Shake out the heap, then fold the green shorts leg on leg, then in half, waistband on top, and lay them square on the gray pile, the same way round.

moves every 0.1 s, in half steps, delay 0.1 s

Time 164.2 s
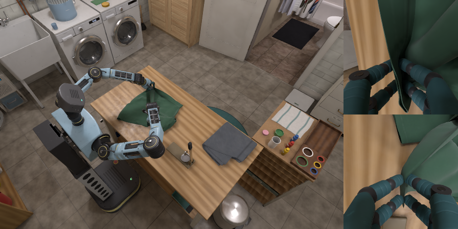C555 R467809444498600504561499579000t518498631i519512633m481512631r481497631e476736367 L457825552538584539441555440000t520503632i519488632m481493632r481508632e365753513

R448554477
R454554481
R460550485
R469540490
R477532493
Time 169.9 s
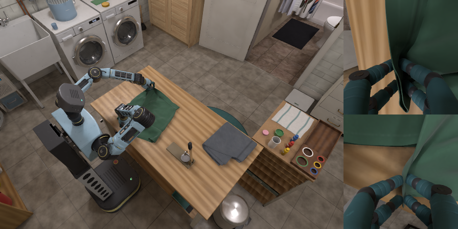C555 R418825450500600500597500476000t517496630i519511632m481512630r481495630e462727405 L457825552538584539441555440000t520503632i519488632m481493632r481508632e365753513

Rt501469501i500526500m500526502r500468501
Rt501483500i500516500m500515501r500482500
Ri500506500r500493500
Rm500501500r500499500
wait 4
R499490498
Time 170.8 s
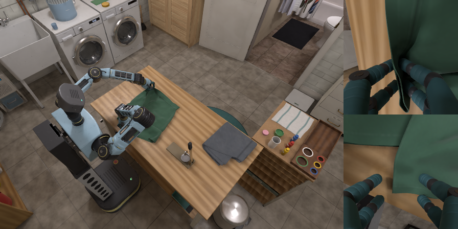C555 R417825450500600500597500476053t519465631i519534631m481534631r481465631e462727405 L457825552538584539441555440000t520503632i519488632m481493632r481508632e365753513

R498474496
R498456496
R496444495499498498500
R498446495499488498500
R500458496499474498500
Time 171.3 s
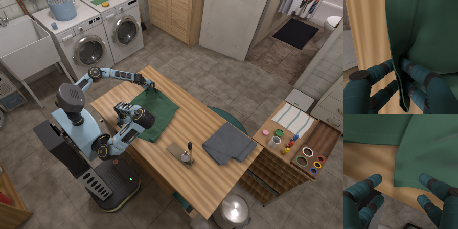C555 R417818450500600500597500476053t519465631i519534631m481534631r481465631e462724402 L457825552538584539441555440000t520503632i519488632m481493632r481508632e365753513

R505470496500460500500
R508478494500452500500e511502482
R512482492500450500500
R516484491500450500500
R517484490500450500500
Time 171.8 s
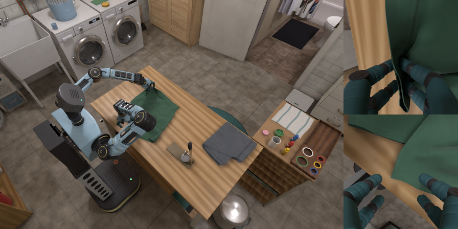C555 R419812449500600500600500508053t519465631i519534631m481534631r481465631e465724397 L457825552538584539441555440000t520503632i519488632m481493632r481508632e365753513

R521486488500450500500
R523488487499450498500
R525490487499450498500
R526490486499450498500
R529492487500450500500
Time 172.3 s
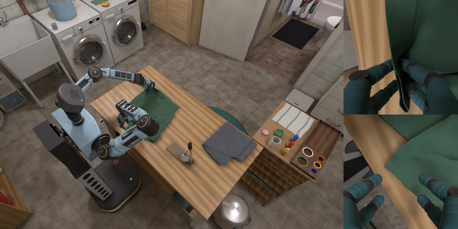C555 R423810447500600500592500539053t519465631i519534631m481534631r481465631e468726392 L457825552538584539441555440000t520503632i519488632m481493632r481508632e365753513

R531492486500450500500e517512466
R533494485500450500500
R532494483499450498500
R532496483499450498500
R530496484499452498500
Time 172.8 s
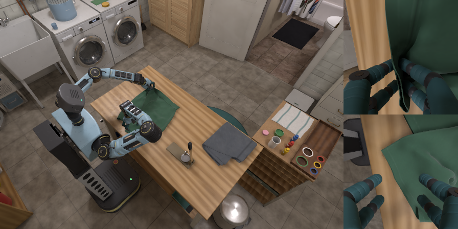C555 R430809444500600500572500569053t519465631i519534631m481534631r481465631e472729385 L457825552538584539441555440000t520503632i519488632m481493632r481508632e365753513

R531498486500452500500
R529498487500450500500
R528500485500450500500e509514472
R528500485499450498500
R529500487499450498500
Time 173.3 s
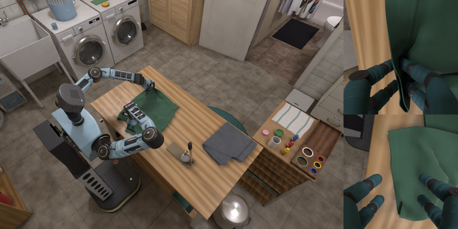C555 R437809441500600500541500591053t519465631i519534631m481534631r481465631e475733377 L457825552538584539441555440000t520503632i519488632m481493632r481508632e365753513

R529500487499450498500
R529500487499450498500
R531500486500450500500
R531500486500450500500
R531502486500450500500e505510472
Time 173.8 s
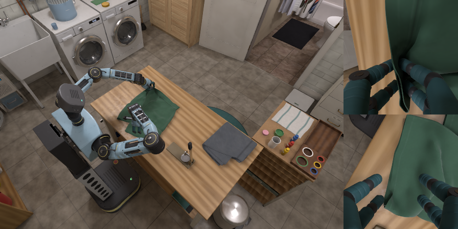C555 R444809438500600500506500600053t519465631i519534631m481534631r481465631e477737371 L457825552538584539441555440000t520503632i519488632m481493632r481508632e365753513

R532502488499452498500e504510476
R532502488499452498500e503512479
R534502487499450498500e504516476
R534504487500450500500e504516474
R536504488502450499500
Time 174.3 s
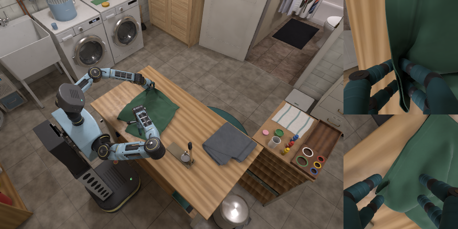C555 R450809436500600500474500597053t519465631i519534631m481534631r481465631e477739366 L457825552538584539441555440000t520503632i519488632m481493632r481508632e365753513

R536506488502450499500
R535506486499450498500
R535506486499450498500
R537506485499450498500
R538508487499450498500
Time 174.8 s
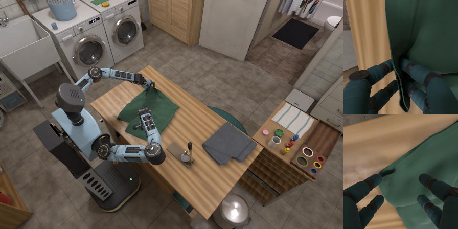C555 R458811433500600500442500581053t519465631i519534631m481534631r481465631e478743361 L457825552538584539441555440000t520503632i519488632m481493632r481508632e365753513

R538510487499450498500
R536510488499454498500
R533508490499458498500
R526506490500466500500e498504490
R518506492500474500500
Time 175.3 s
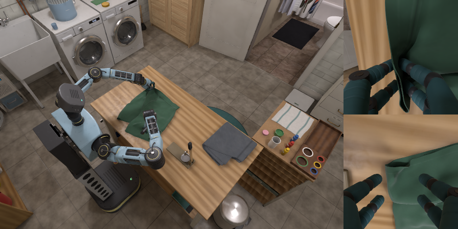C555 R466813431500600500417500556053t519465631i519534631m481534631r481465631e477746356 L457825552538584539441555440000t520503632i519488632m481493632r481508632e365753513

R513504494500482500500
hold
hold
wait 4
R496498500
hold
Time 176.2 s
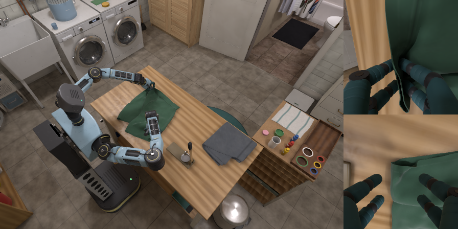C555 R468813430500600500413500549053t519465631i519534631m481534631r481465631e477746355 L457825552538584539441555440000t520503632i519488632m481493632r481508632e365753513

hold
hold
R503516501
R505534502
R510550502502500499500
R510550502
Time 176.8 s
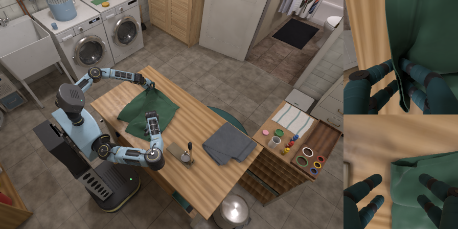C555 R468815430500600500413500549053t519465631i519534631m481534631r481465631e477747355 L457825552538584539441555440000t520503632i519488632m481493632r481508632e365753513

R507536501
hold
hold
hold
hold
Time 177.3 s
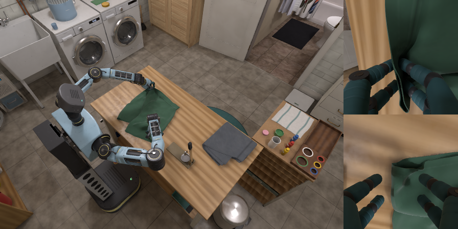C555 R470822431500600500413500549053t519465631i519534631m481534631r481465631e478749356 L457825552538584539441555440000t520503632i519488632m481493632r481508632e365753513

R497502499
R498504501
R498508501
R497510499
R499514498499500498500
R499514498
